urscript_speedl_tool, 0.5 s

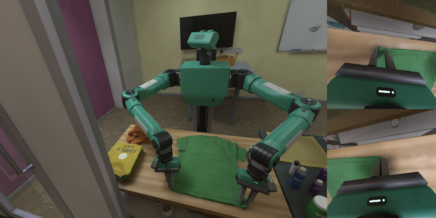R -12 635 450, 12 93 -35, -96 20 21, 3. L 275 632 360, -29 93 -24, -92 -20 34, 22. Base. Camera 1458, -3 48 88, 100 7 0

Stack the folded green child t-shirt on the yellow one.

speedl(in_tool([0.002, -0.001, 0.001, 0.00, 0.00, 0.00]), a=5) # right
rq_move(244) # right
speedl(in_tool([0.007, 0.003, -0.026, 0.00, 0.00, 0.00]), a=5) # left
rq_move(205) # left
set_base([0.000, 0.000, 0.000])
